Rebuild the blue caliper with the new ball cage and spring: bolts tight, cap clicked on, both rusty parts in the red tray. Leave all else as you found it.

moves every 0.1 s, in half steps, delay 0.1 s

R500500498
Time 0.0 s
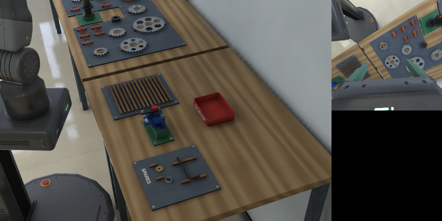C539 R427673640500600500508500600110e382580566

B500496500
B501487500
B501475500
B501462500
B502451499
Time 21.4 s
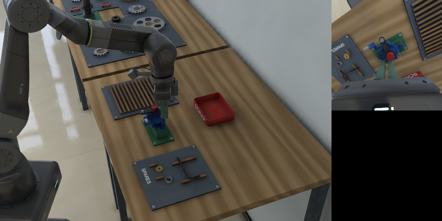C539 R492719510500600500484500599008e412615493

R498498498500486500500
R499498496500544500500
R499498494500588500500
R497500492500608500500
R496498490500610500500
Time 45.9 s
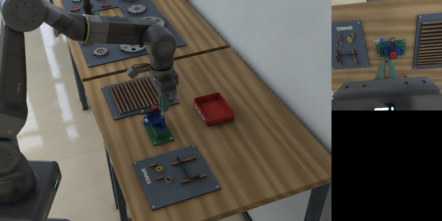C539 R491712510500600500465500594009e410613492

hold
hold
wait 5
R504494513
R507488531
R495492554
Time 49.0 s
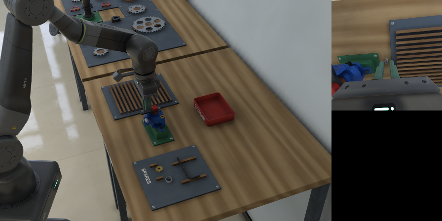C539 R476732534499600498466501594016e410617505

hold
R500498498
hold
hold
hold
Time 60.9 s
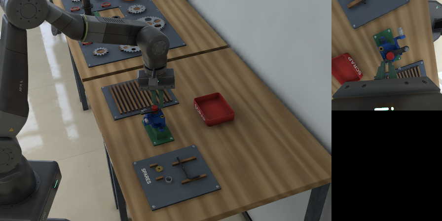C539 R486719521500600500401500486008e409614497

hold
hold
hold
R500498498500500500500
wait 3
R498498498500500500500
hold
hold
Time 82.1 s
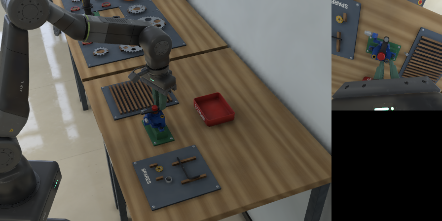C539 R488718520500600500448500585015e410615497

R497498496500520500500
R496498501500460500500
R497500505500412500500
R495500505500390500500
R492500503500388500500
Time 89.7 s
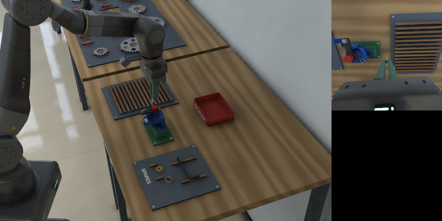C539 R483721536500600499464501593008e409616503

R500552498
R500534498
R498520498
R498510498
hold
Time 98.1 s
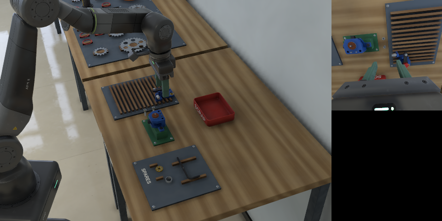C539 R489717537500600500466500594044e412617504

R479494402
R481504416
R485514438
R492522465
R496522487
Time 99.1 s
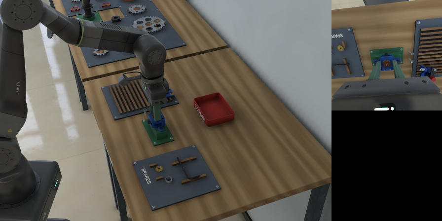C539 R484721513500600499466501594033e408613494

hold
hold
R500500498
hold
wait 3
R498488498
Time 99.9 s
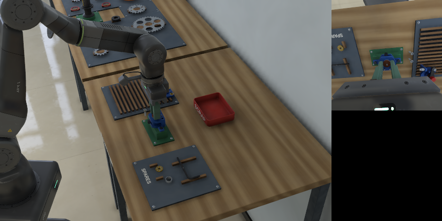C539 R484721513500600499466501594021e408613494

R500476500
R509468505
R522470512
R548476528
R570484543
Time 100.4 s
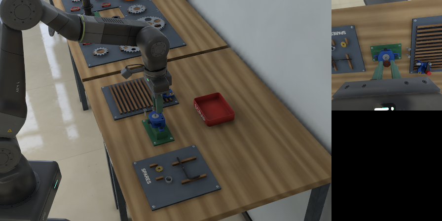C539 R488715515500600499466501594021e408613494

R586490550
R592492553
R595494555
R593496555
R592500553
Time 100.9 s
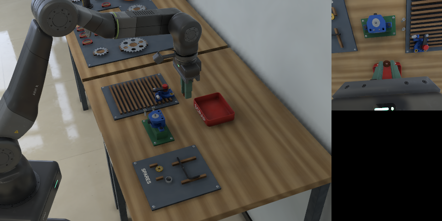C539 R512712529499600499466501594021e425624503

R588504550
R570526541
R547546526
R522546512
R507534503
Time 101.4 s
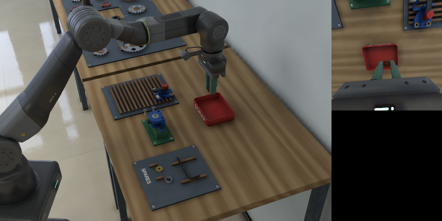C539 R531721540499600499466501594021e444643513

R498520498
R498512498
hold
hold
hold
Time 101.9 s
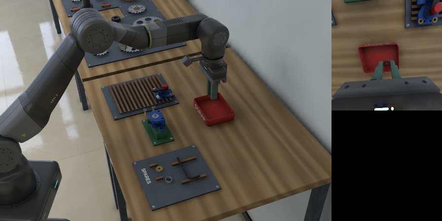C539 R531724540500600499466501594021e444644514

hold
hold
R495498497
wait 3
R498514498
R495532497
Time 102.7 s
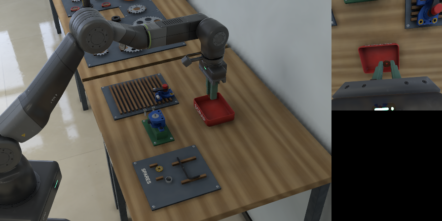C539 R530725540500600499466501594021e444644514

R495542497
R495540497
R498530498
R497522496
R498512498
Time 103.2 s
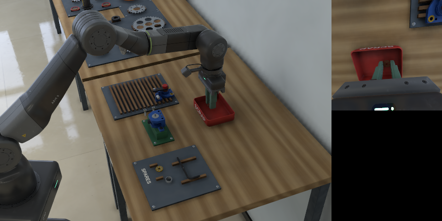C539 R530735540500600499466501594021e446646514

R498506498502500500512
hold
hold
R498498498
hold
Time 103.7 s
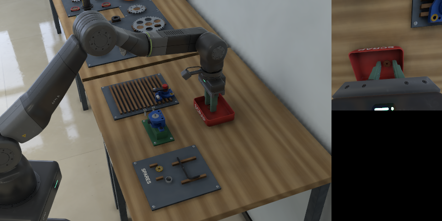C539 R530736539500600500466500594033e446646514

hold
R498474498
R498450498
R495428493500502500500
R489424482500508500500
R472448456500524500500
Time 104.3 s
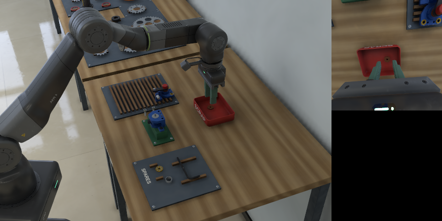C539 R529723538500600500469500595033e443641512

R457480430500538500500
R448500414500548500500
R443506408500552500500
R441508407500552500500
R441508407500552500500
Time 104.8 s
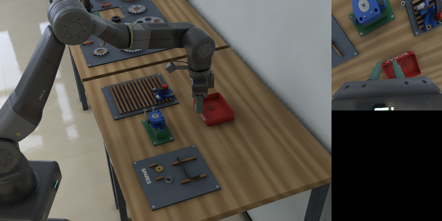C539 R517722519500600500506500600033e434630503

R443508406500552500500
R443510406500552500500
R443510408498552500500
R443508408498552500500
R443508408500552500500
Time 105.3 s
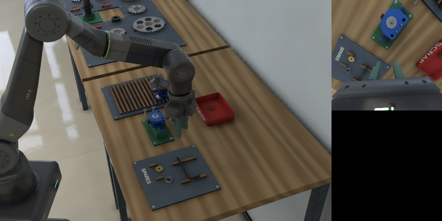C539 R501725492500600500556500583033e421618488

R443510408500550500500
R447508416500546500500
R453506427500540500500
R466504447500530500500
R478504465498520502500
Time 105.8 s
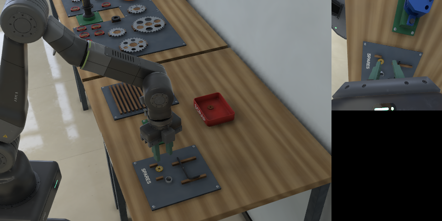C539 R489727471501600501584499554033e414614480

R487502482498510500500
R492500491500506500500
hold
hold
hold
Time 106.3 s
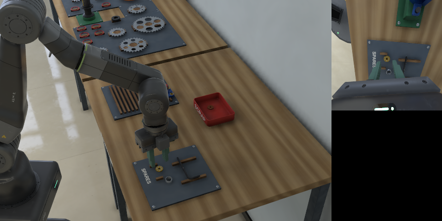C539 R487728469500600500587500549033e413614479

hold
hold
hold
R498500502
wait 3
R500516500
R500534500
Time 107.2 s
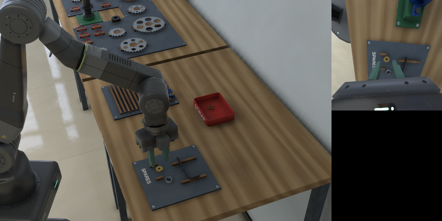C539 R487728469500600500587500549033e413614479

R498536500
R496526501
R496514501
R500506500
R500502500
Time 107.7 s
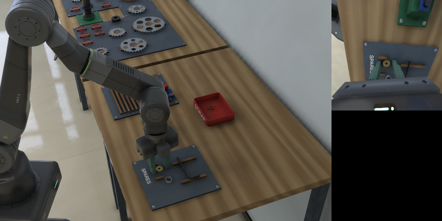C539 R487735469500600500587500549033e418616479

hold
R498500500500500500467
hold
hold
hold
hold
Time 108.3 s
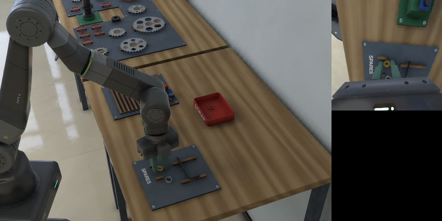C539 R487736469500600500587500549021e418616479

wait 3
R496476503500496500500
R497454509500488500500
R496452523500466498500
R495464539500442500500
R494470550498428500500
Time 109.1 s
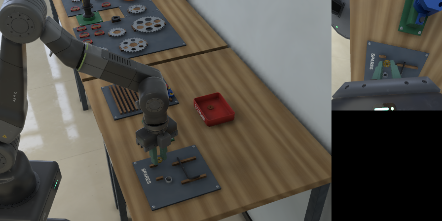C539 R487728473501600500577500564021e414614480

R495472552500424500500
R495472552500424500500
R495472552500424500500
R495474552500424500500
R495474552500426500500
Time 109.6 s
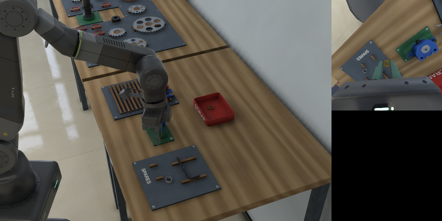C539 R486721487500600499517500599021e408612484

R493474564500430502500
R493476578500438500500
R492486585500462500500
R494494580502486500500
R494502560
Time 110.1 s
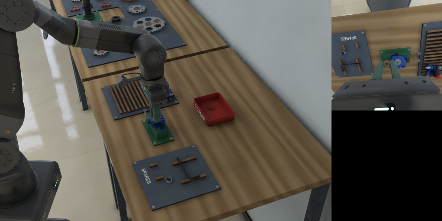C539 R484716506500600499467501594021e405611489

R496506537
R499508516500500500500
R499508504
hold
R498500498
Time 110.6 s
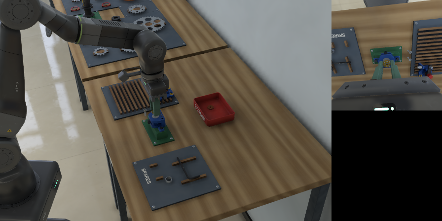C539 R484718513500600500466501594021e406612493

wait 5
R499498496
hold
hold
R498498500
R498500500
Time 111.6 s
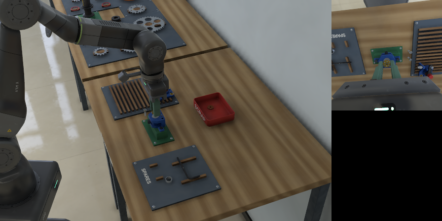C539 R484718513500600500466500594021e406612493

R498504500
R498510498
R498512498
R498512498
R498510498
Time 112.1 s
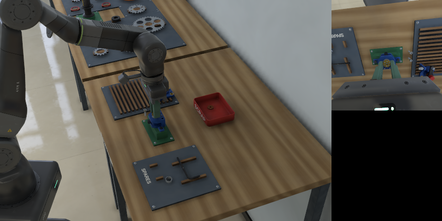C539 R484720513500600500466500594021e407613493

R498506500
R498502500
hold
hold
R498500498500500500512
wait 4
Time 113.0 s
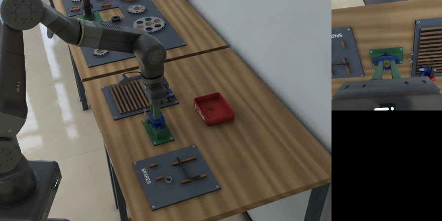C539 R484721513500600500466500594021e408613494

hold
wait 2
R500476502
R502458510
R502464536
R507482566
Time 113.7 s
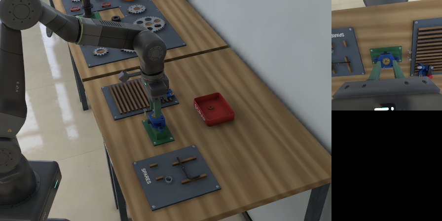C539 R484717514500600499466501594033e406612493

R514500591
R520510602500500500534
R521514606
R522516606502500500500
R519516598
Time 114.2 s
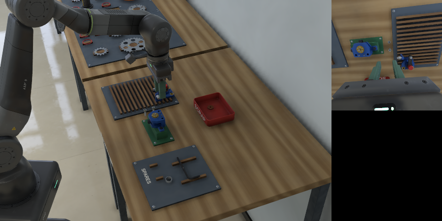C539 R489717538500600499467501594039e412617505

R517514586
R513508563
R507506539
R504502522
R500500510
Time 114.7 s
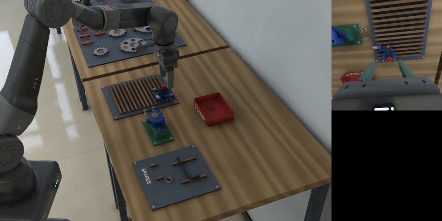C539 R493720558500600499467501594067e419625516

R501498504
hold
hold
R497498496
R497500496
R498516498
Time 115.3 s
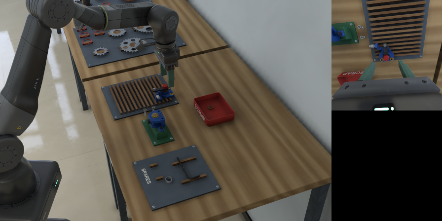C539 R493721560500600500466500594067e419626517

R500536500500498500500
R500548500
R500548498
R498536498
R498522498
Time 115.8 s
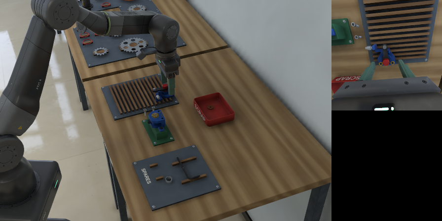C539 R494730560500600500466500594067e422629520

R498514498
R498508498
hold
hold
R498496498500500500460
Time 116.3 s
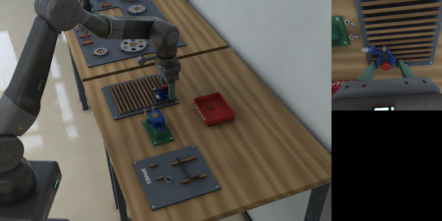C539 R494734560500600500466500594067e423630521

R500498498500500500460
R500498498500500500460
hold
R498498498502500500460
R498498498502500500490
R498498498500500500490
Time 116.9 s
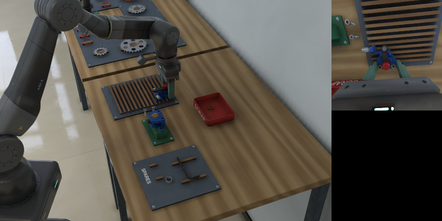C539 R494734560500600500466500594053e423630520

R498498498500500500490
hold
hold
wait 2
R497476496
R496456490
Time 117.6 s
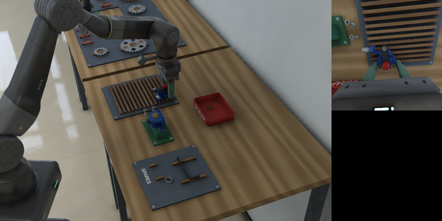C539 R494734560500600500466500594053e423630520

R492450467
R486454442
R482454422
R480456410
R480460406
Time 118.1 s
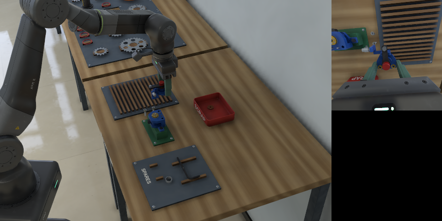C539 R491722546500600501466499594053e417622511

R479464404498502500500
R483472403
R487484403
R491494414
R494502432
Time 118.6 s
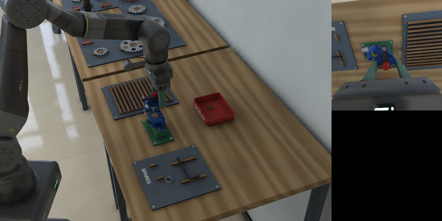C539 R487715521500600500467500594053e409614497

R495512458
R497518482
R499516496
R500508500
R498502500
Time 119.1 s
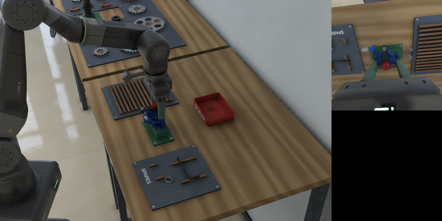C539 R487719514500600500466500594053e409613494

R498500498
R498498498
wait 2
R498500498500502500500
R498502498
R498504498500502500500
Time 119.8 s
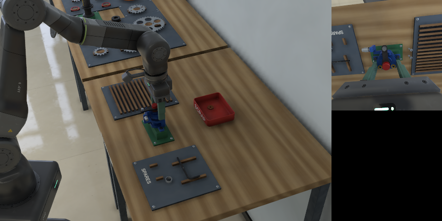C539 R486719514500600500467500594053e409614494

R498506498
R498506498
R498508498
hold
hold
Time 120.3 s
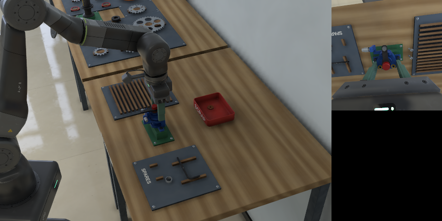C539 R486720514500600500468500595053e410614494

R498502498
R498498498
R498494498
hold
R500494500
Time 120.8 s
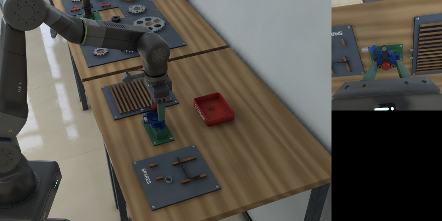C539 R486719514500600500468500595053e409614494

hold
hold
R498498498
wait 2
R498502498
R498508498500502500500
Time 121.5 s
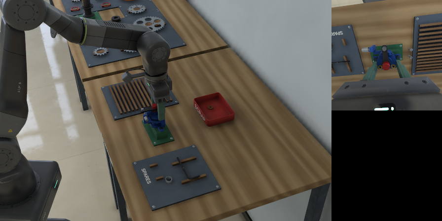C539 R487719514500600500468500595053e409614494

R498508498
R498508498
hold
hold
hold
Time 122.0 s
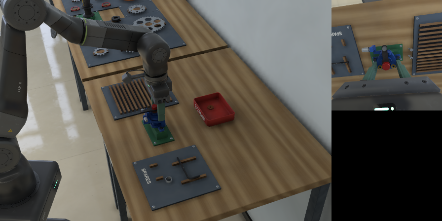C539 R486720514500600500469500595053e410614494

R498498498
R498488498
R498488498
R498490498
hold
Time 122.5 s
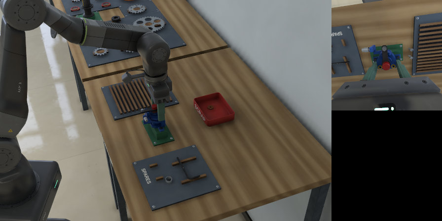C539 R486720514500600500469500595053e409614494

hold
hold
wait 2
R498504500
R500508500
R500508500500498500500
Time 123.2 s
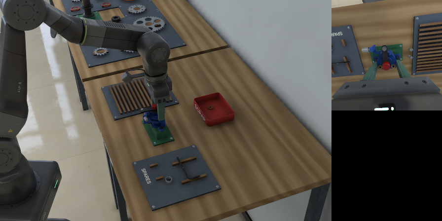C539 R487720514500600500469500595053e410614494

R498504500
R498502500
hold
hold
R500500500502500500514
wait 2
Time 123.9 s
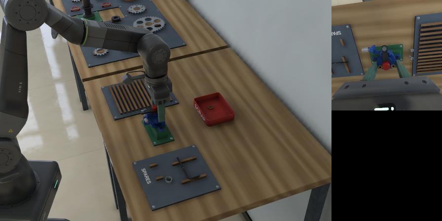C539 R486721514500600500468500595053e410614495

hold
hold
R498498498
hold
hold
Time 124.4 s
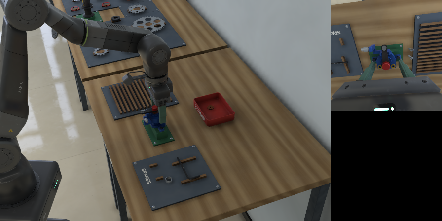C539 R487721514500600500468500595067e410614495

hold
R498476498
R498454500
R495442507
R493448517500500500460
